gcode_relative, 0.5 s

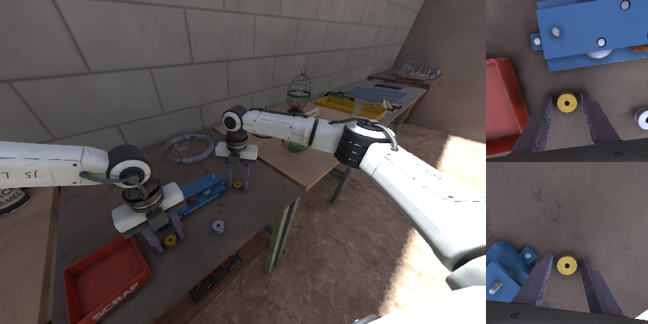R 563 -152 868, 0 0 -100, -50 -87 0, 46. L 424 86 869, 0 0 -100, 35 -94 0, 46. Base. Camera 152 -29 1305, 75 -26 -61, -33 -94 0

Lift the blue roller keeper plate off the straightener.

T1 G91 G1 X-1.4 Y22.9 Z74.8 A0.2 B0.1 C-12.3 S67.6
T2 G91 G1 X-6.7 Y17.8 Z65.0 A0.0 B0.0 C0.0 S42.6
